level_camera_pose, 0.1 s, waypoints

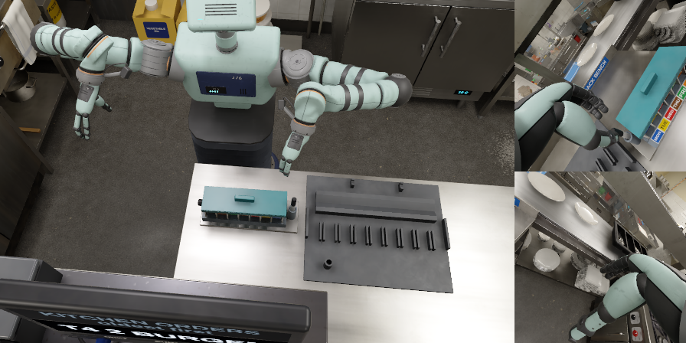R -414 886 657, 0 100 0, -45 0 -89, 81, tips 13 -10 103, 18 89 104, 3 90 105. L 90 1009 602, -1 100 -1, 37 1 93, 30, tips 13 -18 105, 20 -61 105, 6 -61 105. Base. Camera 1249, 0 87 50, 100 0 0
R396722414500600500455500411081t500500500i500500500m500500500 L522752401499600499537501593030t500500500i500500500m500500500 B500500500

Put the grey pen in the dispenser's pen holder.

done
